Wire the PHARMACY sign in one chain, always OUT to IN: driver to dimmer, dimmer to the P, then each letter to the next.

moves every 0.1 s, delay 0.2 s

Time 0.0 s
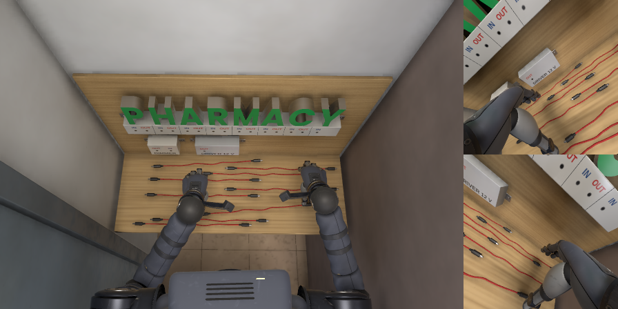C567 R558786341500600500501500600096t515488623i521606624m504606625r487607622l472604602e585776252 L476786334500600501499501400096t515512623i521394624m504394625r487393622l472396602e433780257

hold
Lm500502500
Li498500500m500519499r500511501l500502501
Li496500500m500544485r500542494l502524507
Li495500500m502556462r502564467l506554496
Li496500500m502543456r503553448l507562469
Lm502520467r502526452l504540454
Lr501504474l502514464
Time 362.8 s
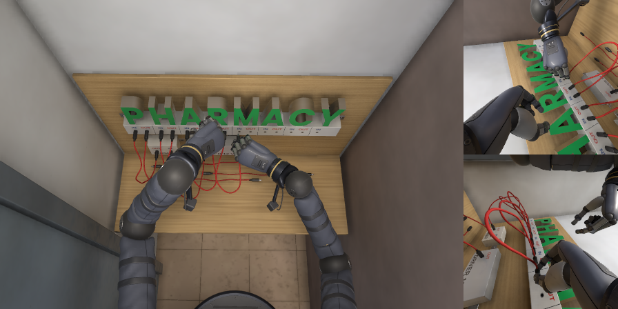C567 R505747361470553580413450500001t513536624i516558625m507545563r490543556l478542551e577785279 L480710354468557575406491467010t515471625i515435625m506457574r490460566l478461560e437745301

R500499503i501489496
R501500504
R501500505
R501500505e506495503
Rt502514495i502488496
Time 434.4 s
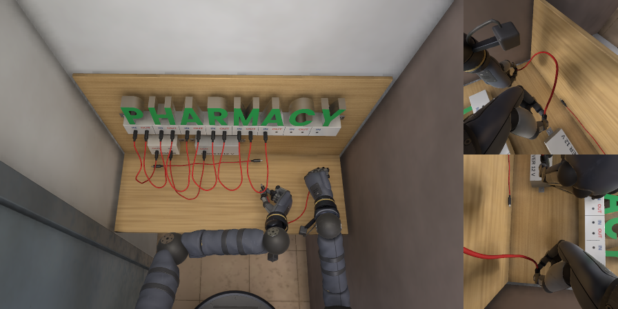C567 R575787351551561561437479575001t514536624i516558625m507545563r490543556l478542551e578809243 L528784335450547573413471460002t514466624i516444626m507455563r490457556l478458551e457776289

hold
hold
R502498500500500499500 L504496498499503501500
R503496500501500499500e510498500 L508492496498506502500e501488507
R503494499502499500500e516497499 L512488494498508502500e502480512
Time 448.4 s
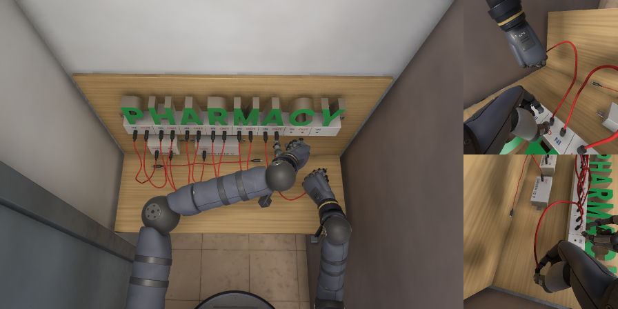C567 R569772344546555570419494558001t513536624i516558625m507545563r490543556l478542551e579805251 L536742356474551582412453501010t515471624i515435625m507456574r490460566l479461560e455724302

R479478488496485492500 L472475494488498493500
R477475491496483494500t502511497 L464472503485498491500
R478475496497482496500t502513496i501490497 L463473507485498491500e473492498
R479475504498482499500t502515495i502488496 L466475508487499492500
R479474511499482502500t503516494i503486495 L471478507489499493500
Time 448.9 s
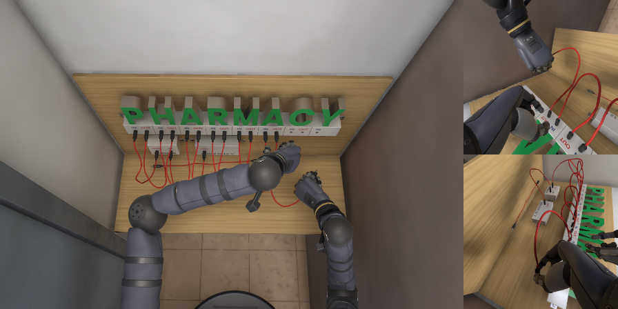C567 R558761339534554577407508535000t513536624i516558625m507545563r490543556l478542551e585796263 L525731351479567571407464506010t515471624i515435625m507456574r490460566l479461560e444721302

R478474520500482505500t503517494i503484494e489479529 L478483505491499495500
R479476527500483506500t503515495i502485495e485480528 L484488504493499496500
R483483533500487506500t502509497i500491497m500501499r500501499 L491494503
R489491535500492504500i501491497
R496497529500496502500t502511496i502489496
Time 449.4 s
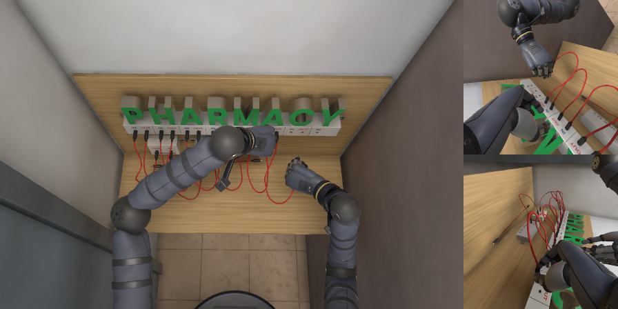C567 R546747349505556583400503504000t513537624i516558626m507545563r490543556l478542551e580785278 L512722353486580558404476510010t515471624i515435625m507456574r490460566l479461560e438718301

R499500520t503514495i502487495
R500501510t503512496i502489496
R500501503t502509498i501492498
hold
hold
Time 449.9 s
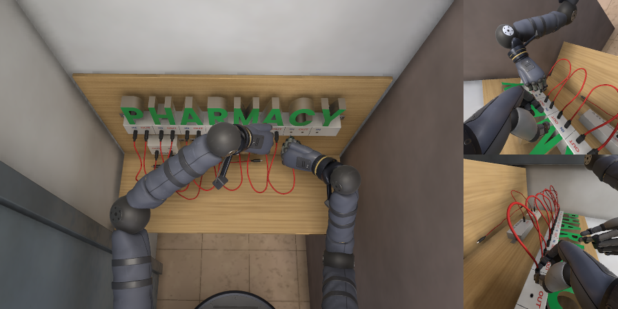C567 R543746360499556583400500498000t513536624i516558625m507546562r490543556l478542551e579781282 L512722353485580558404475510010t515471624i515435625m507456574r490460566l479461560e438718301

Rt502509497m500499501
Rt502510497i501490497
R500499502499500500500t502511496i502489496
R501499504497500500500
R501499505496500500500
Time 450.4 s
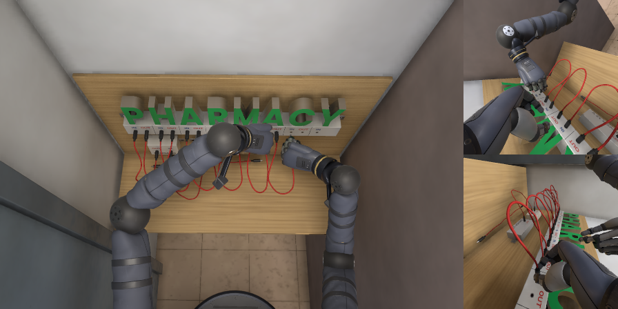C567 R544747360499556583400500498000t513536624i516559626m507545563r490543556l478542551e579781282 L512722353485580558404475510010t515471624i515435625m507456574r490460566l479461560e438718301

R501500505497500500500t502512496
R501500505
R500500505
R500500505
R500500505t502513496i501488496
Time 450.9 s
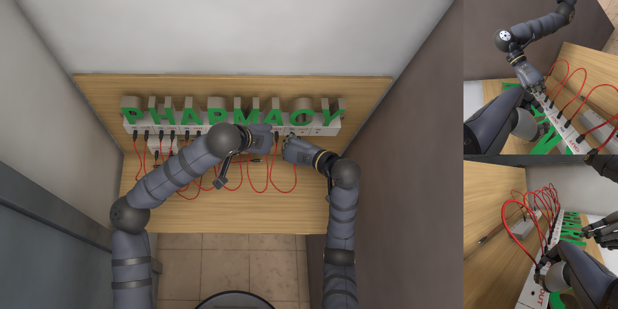C567 R544747363499560580400500498000t513536624i516558626m507545563r490543556l478542551e579779284 L512722353485580558404475510010t515471624i515435625m507456574r490460566l479461560e438718301

Rt502515495i502486495
Rt503517494i503483494
Rt503520492i504481492
Rt503522491i503479491
Rt502524490i502477490
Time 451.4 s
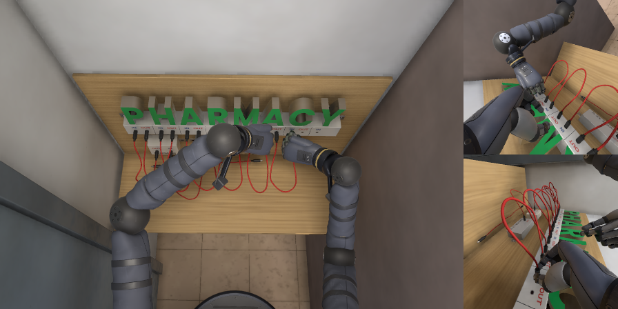C567 R544746364499560580400500498000t514537624i517558626m507545563r490543556l478542551e579778284 L512722353485580558404475510010t515471624i515435625m507456574r490460566l479461560e438718301

Rt503524490
Rt503523490
R499501503
R499500504e504497501
R499500505e507496500
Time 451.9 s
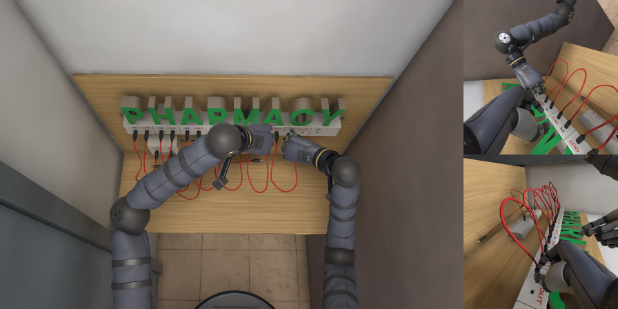C567 R544746364499560580400500498000t513538624i517558626m507545563r490543556l478542551e579778284 L512722353485580558404475510010t515471624i515435625m507456574r490460566l479461560e438718301

R500501506t504522491i503478490e508496500
R501502507
R501502507
hold
hold
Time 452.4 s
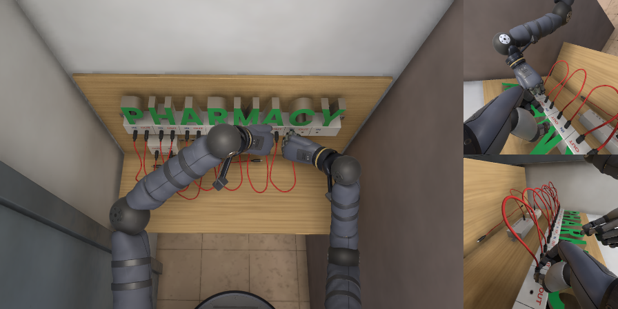C567 R544746364499560580400500498000t515538624i516558625m507545563r490543556l478542551e582777284 L512722353485580558404475510010t515471624i515435625m507456574r490460566l479461560e438718301

R501503508
R502503509
R502503509t501522491i504477490
hold
R501502506
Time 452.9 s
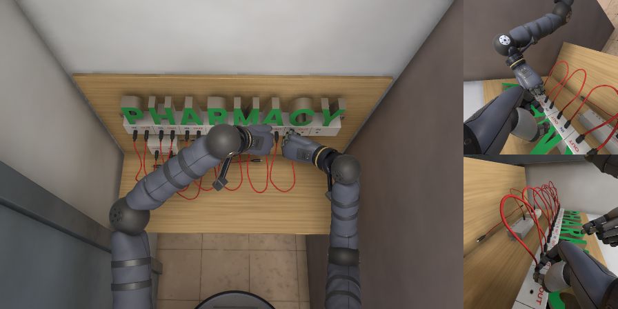C567 R544746365498560580400500498000t516538624i516558625m507545563r490543556l478542551e582776284 L512722353485580558404475510010t515471624i515435625m507456574r490460566l479461560e438718301

hold
hold
R500502503
R500501500t500520492i501478491
R500500499i501479491
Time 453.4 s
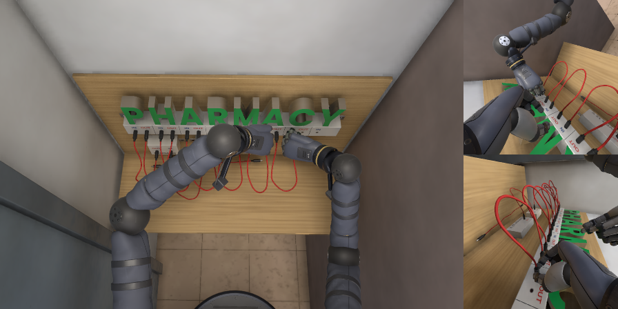C567 R544746365498560580400500498000t516538624i519558626m507545563r490543556l478542551e582776284 L512722353485580558404475510010t515471624i515435625m507456574r490460566l479461560e438718301

R500499499t501519493i501480492
hold
Rt503519493i504481492
Rt503519493
hold
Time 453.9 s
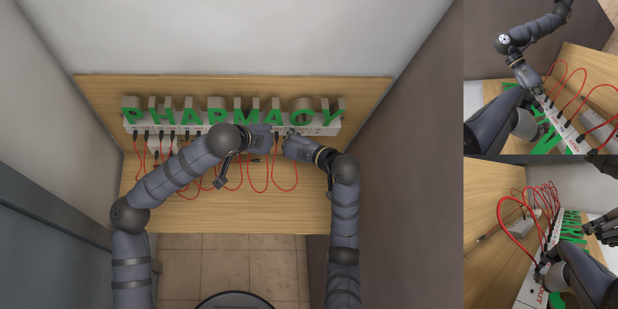C567 R544746365499560580400500498000t514537624i516558626m507545563r490543556l478542551e582777284 L512722353485580558404475510010t515471624i515435625m507456574r490460566l479461560e438718301

Rt501516495i499484494
Rt501514495i498486494m500501499
Rt501512496i499487495
R500499500t502505499i502495499m499500500
Rt501500500i503500500m500499501
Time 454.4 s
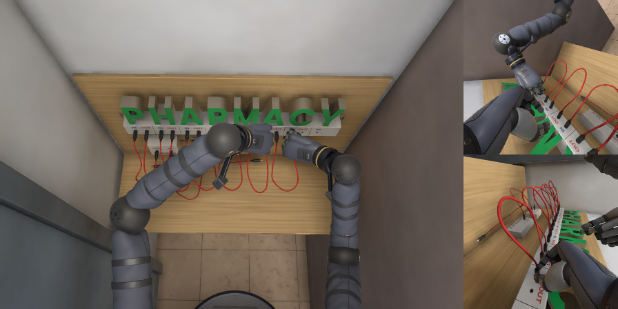C567 R544746365499560580400500498000t513537624i516558626m507545562r490543556l478542551e582777284 L512722353485580558404475510010t515471624i515435625m507456574r490460566l479461560e438718301

Rt501498500i502501500
Rt500497500i501503500
Rt500496500i501503500
Rt500489500i500511500m500499504r500499502l500500502
Rt501482500i499518500m500500506r500498506l501498505
Rt501475500i497524500m500500506r500498504l501497505
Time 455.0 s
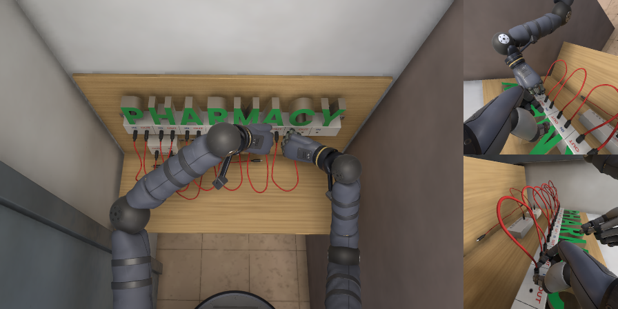C567 R544746365499560580400500498006t514533624i519562626m507544563r490543556l478542551e582776284 L512722353485580558404475510010t515471624i515435625m507456574r490460566l479461560e438718301

Rt501473500i497526499m500500506r500498507l501498505
Rt500472499i497526498m500500505l500500503
Rt500479498i498529495r500499505l500500502
Ri498530493m500500502r500500502l500500502
Rt500495499i498529490
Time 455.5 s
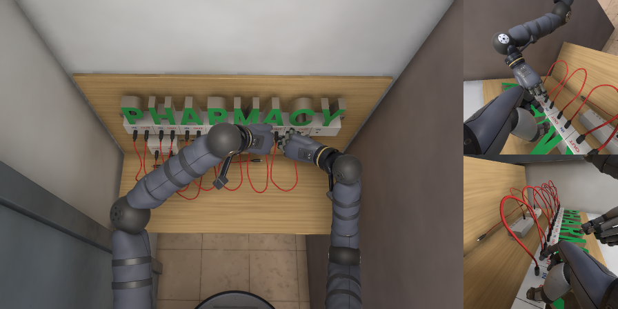C567 R546746365499560580400500499054t515496625i516586627m507544573r490540564l479540558e582776284 L513722353485580558404475510010t515471624i515435625m507456574r490460566l479461560e438718301

Ri498528490r500500501
R490499499i498528490 L495500500
hold
hold
Ri498526491
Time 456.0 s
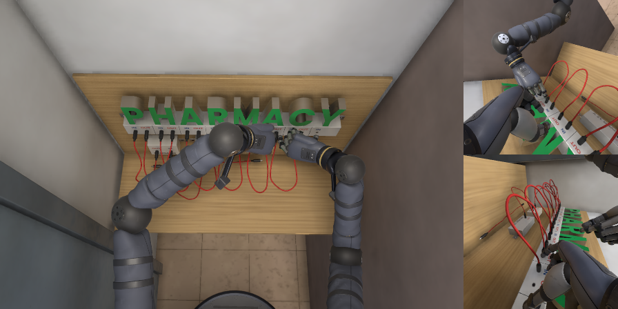C567 R547746365500560580400501499065t515488623i516593626m507544574r490540566l478540559e583776284 L513722353485580558404475510010t515471624i515435625m507456574r490460566l479461560e438718301

hold
hold
R489498499 L496499500
hold
hold
L496500499
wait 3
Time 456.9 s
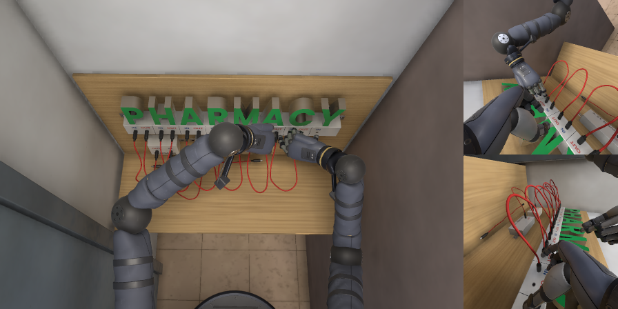C567 R547746365500560580400501499066t515488623i516593626m507544574r490540566l478540559e583776284 L513722353485580558404475510010t515471624i515435625m507456574r490460566l479461560e438718301

hold
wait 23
R489497499
R489491494
R488484487i498525491
R486482472
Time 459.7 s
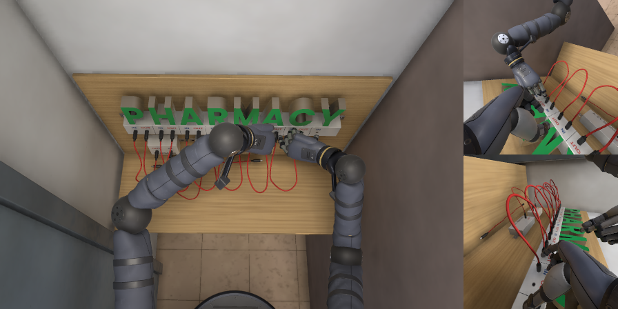C567 R547745365500560580400501499066t515488623i516593626m507544574r490540566l478540559e583776284 L513722354485580558404475510010t515471624i515435625m507456574r490460566l479461560e438718301

R487487460500502501500i500505498
R483496456501506504500i501491505
R474505459501509506500i501489506 L504500500
R464510463501511506500e488520488
R458511465501512506500e493514490
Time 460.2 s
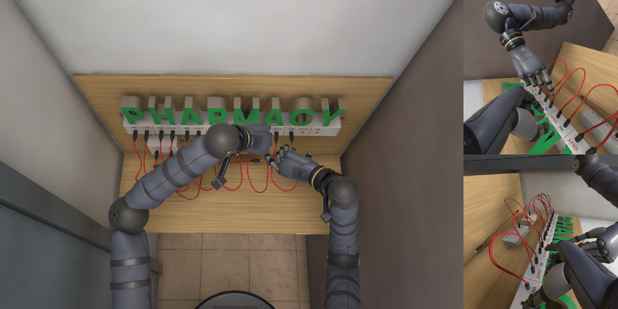C567 R537741345502559581400496506074t515488623i514610622m507544574r490540566l478540559e581781281 L512722353485580558404475509010t515471624i515435625m507456574r490460566l479461560e438718301

R457513465502513507500e495511492
R459516466502513507500e495509494
R464524467502514506500e494509494
R469530469502516506500e491511492 L500499500
R476538472501517505500e495512490 L499500500
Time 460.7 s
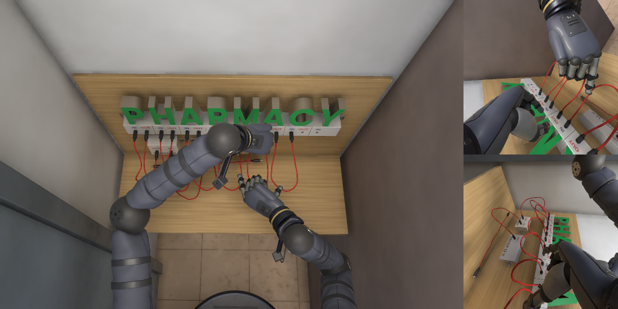C567 R516750327516557581406484530072t515488623i515606623m507544574r490540566l478540559e577788277 L512722353485580558404475510010t515471624i515435625m507456574r490460566l479461560e439718301

R483544476501517504500e495516484
R492549482502517502500e496522475
R500551488501518501500e497524471
R504549499500518500500
R505545510499518499500
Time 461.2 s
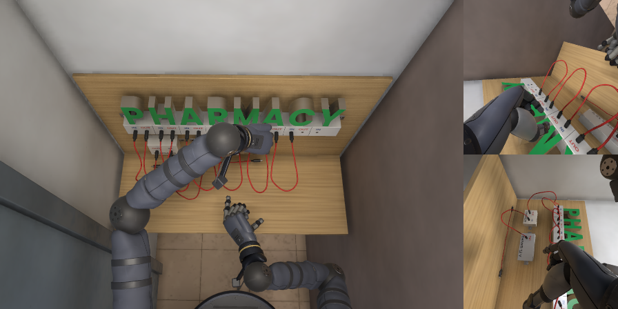C567 R509774315538557573422477558072t515488623i515606623m507544574r490540566l478540559e574797266 L512722353485580558404475510010t515471624i515435625m507456574r490460566l479461560e438718301

R506541521498518498500
R506537529498519498500
R507532535497518498500
R507529539497518498500e481496510
R507527543497518498500e478492515
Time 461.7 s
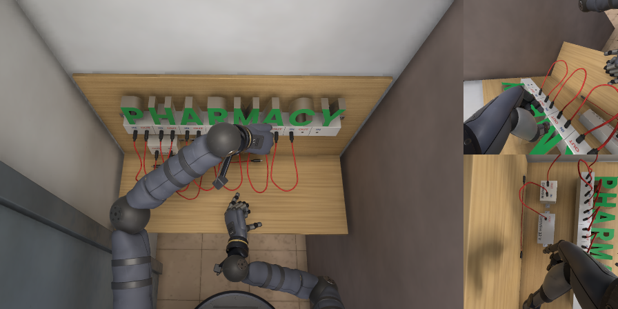C567 R514796326562557554446482582072t515488623i515606623m507544574r490540566l478540559e568802261 L512722353485580558404475510010t515471624i515435625m507456574r490460566l479461560e438718301

R507525547496518499500
R507523549496517499500
R507522550496516499500e473475529
R507519547496515499500e478466536
R506514543497513499500e477463534 L500500500
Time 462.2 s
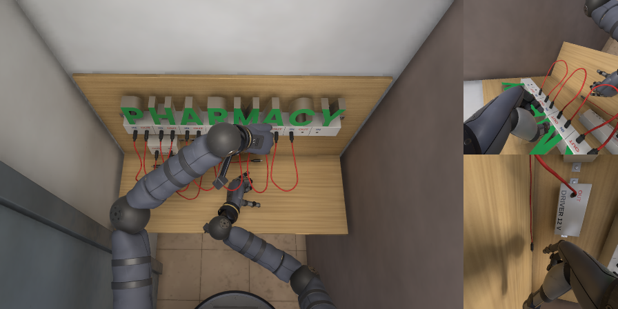C567 R518810350578558526475489596072t515488623i515606623m507544574r490540566l479540559e554794271 L512722353485580558404475510010t515471624i515435625m507456574r490460566l479461560e438718301

R505510532498510499500e480469525
R503506522499507500500e484475516
R502503512e491487508
Re498495503
hold
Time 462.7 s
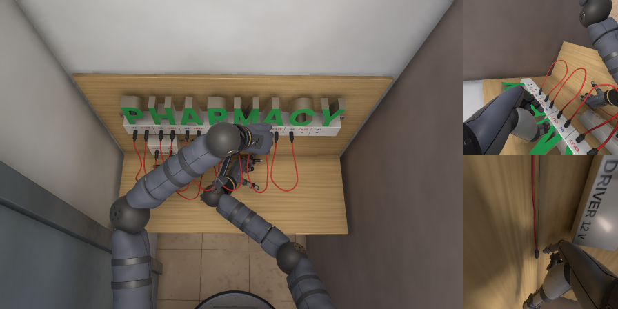C567 R521815365582557510492493599072t515488623i515606623m507544574r490540566l479540559e544780283 L512722353485580558404475510010t515471624i515435625m507456574r490460566l479461560e438718301

hold
hold
hold
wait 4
R500493500e503497504
R500489500e507492508
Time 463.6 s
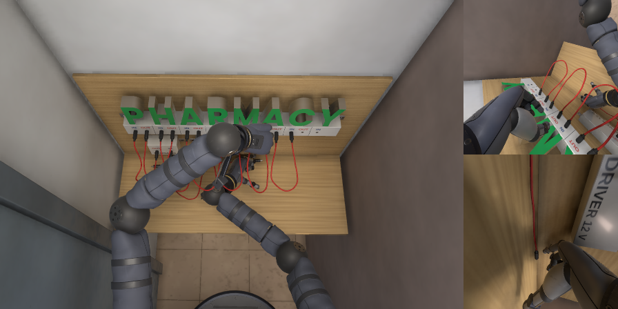C567 R521815365581557511492493599072t515488623i515606623m507544574r490540566l479540559e544780283 L512722353485580558404475510010t515471624i515435625m507456574r490460566l479461560e438718301

R500497500e506492507
R501508500e502495504
R500508500e499497502
hold
hold
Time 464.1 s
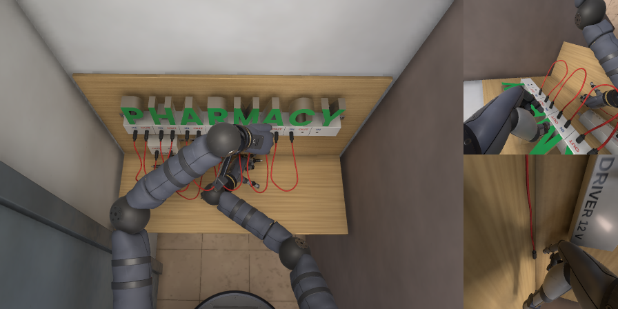C567 R521815365582557511492493599072t515488623i515606623m507544574r490540566l479540559e546777286 L512722353485580558404475510010t515471624i515435625m507456574r490460566l479461560e438718301

hold
hold
hold
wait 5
R500494500500499500500e505496504
R500490500e508492506
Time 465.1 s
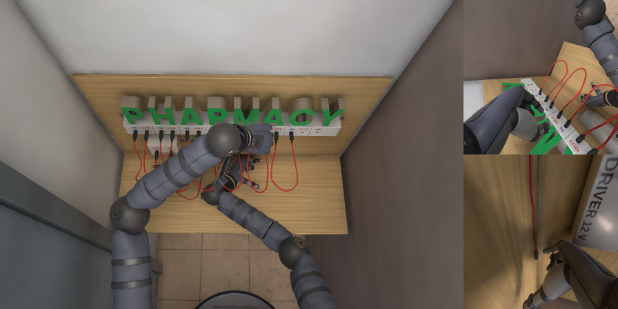C567 R521815365581557511492493599072t515488623i515606623m507544574r490540566l479540559e546777286 L512722353485580558404475510010t515471624i515435625m507456574r490460566l479461560e438718301

R500497500500499500500e505492506
R501507500e502494504
R501508500
hold
hold
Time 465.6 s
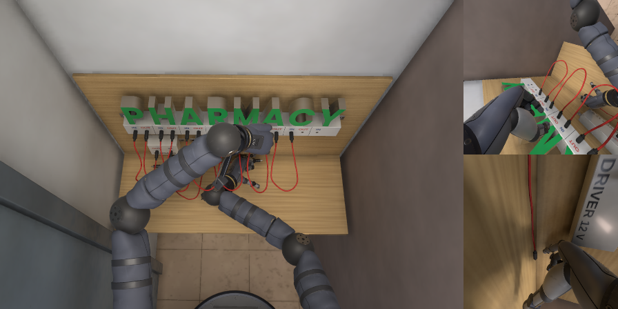C567 R521815365581557512490493599072t515488623i515606623m507544574r490540566l479540559e548774288 L512722353485580558404475510010t515471624i515435625m507456574r490460566l479461560e438718301

hold
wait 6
R500493500e503494504
R500489500e505488507
R500497501e503489506
R500508500e499494503
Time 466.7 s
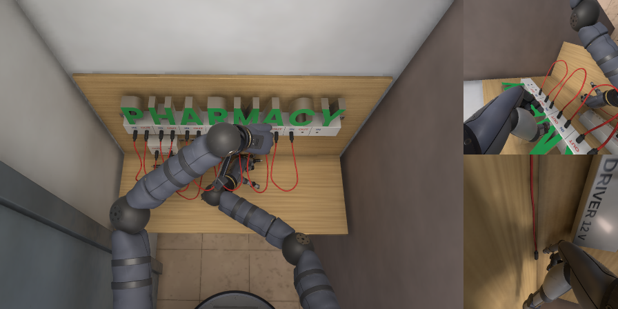C567 R521813365581557512490493599072t515488623i515606623m507544574r490540566l478540559e549771290 L512722353485580558404475510010t515471624i515435625m507456574r490460566l479461560e438718301

R500508500
hold
hold
hold
hold
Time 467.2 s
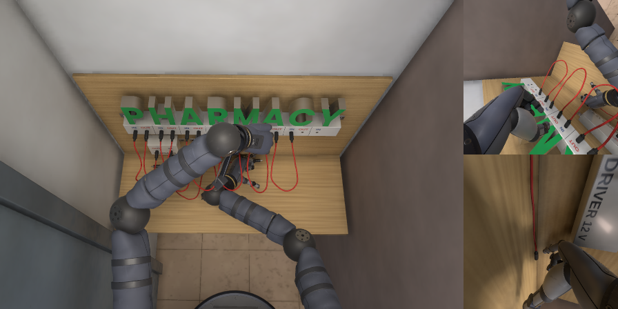C567 R521815365581557512490493599072t515488623i515606623m507544574r490540566l479540559e549770291 L512722353485580558404475510010t515471624i515435625m507456574r490460566l479461560e438718301

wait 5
R500494500
R500489500
R500497500
R500507499
R500508499
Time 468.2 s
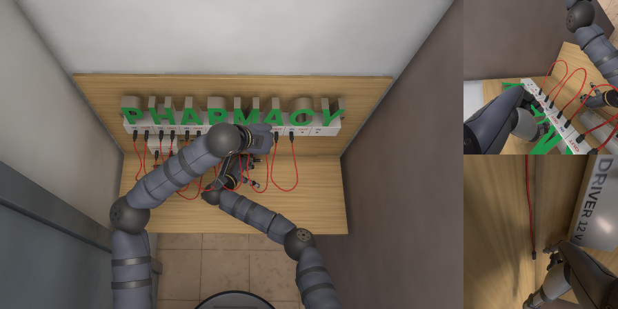C567 R521813365581557512490493599072t515488623i515606623m507544574r490540566l478540559e549769291 L512722353485580558404475510010t515471624i515435625m507456574r490460566l479461560e438718301

hold
hold
R500500500
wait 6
R500494500
R500489500
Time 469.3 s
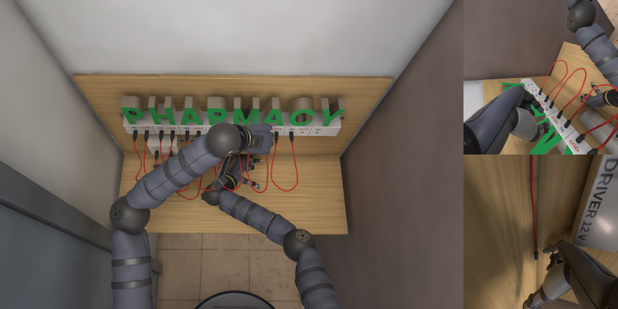C567 R521815365581557512490493599072t515488623i515606623m507544574r490540566l479540559e549770291 L512722353485580558404475510010t515471624i515435625m507456574r490460566l479461560e438718301

R500497500
R500507500
R500508500
hold
hold
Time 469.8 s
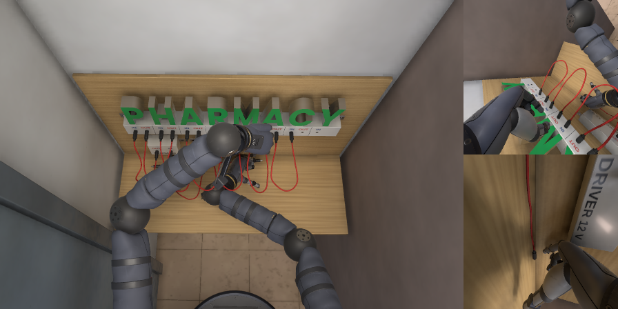C567 R521815365581557512490493599072t515488623i515606623m507544574r490540566l479540559e549770290 L512722353485580558404475510010t515471624i515435625m507456574r490460566l479461560e438718301

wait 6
R501499500
R500494500
R500490499
R500497499
R500507500
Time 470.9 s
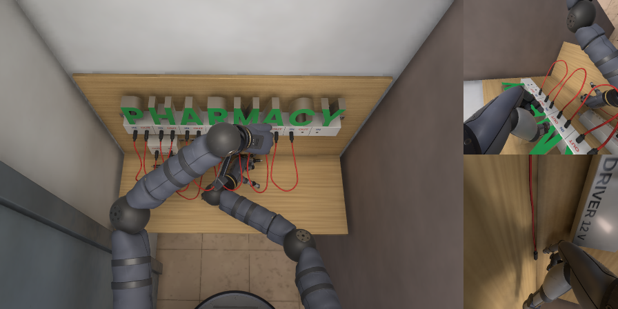C567 R521813365581557512490493599072t515488623i515606623m507544574r490540566l478540559e549769291 L512722353485580558404475510010t515471624i515435625m507456574r490460566l479461560e438718301

R500508500
hold
hold
hold
R500500500
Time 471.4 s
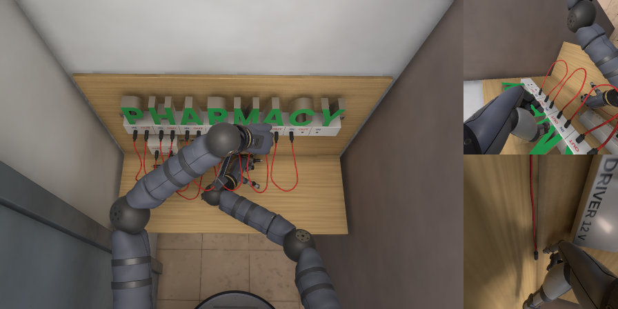C567 R521815365581557512490493599072t515488623i515606623m507544574r490540566l479540559e549770290 L512722353485580558404475510010t515471624i515435625m507456574r490460566l479461560e438718301

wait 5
R500494500
R500490500
R500497500
R500507500
R500508500
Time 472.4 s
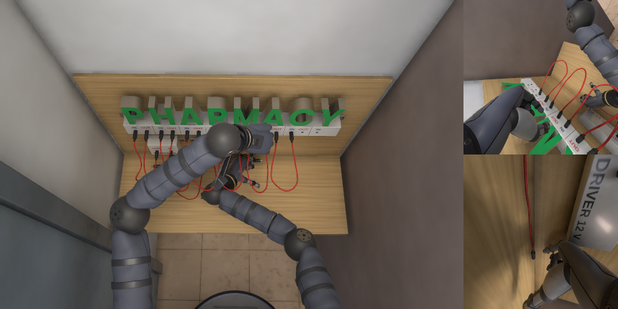C567 R521813365581557512490493599072t515488623i515606623m507544574r490540566l478540559e549770291 L512722353485580558404475510010t515471624i515435625m507456574r490460566l479461560e438718301

hold
hold
hold
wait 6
R500494500
R500490499
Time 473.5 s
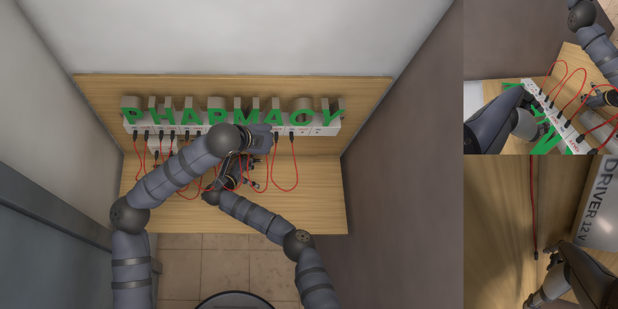C567 R521815365581557512490493599072t515488623i515606623m507544574r490540566l479540559e549770290 L512722353485580558404475510010t515471624i515435625m507456574r490460566l479461560e438718301

R500497499
R500507500
R500508500e498499500
hold
hold
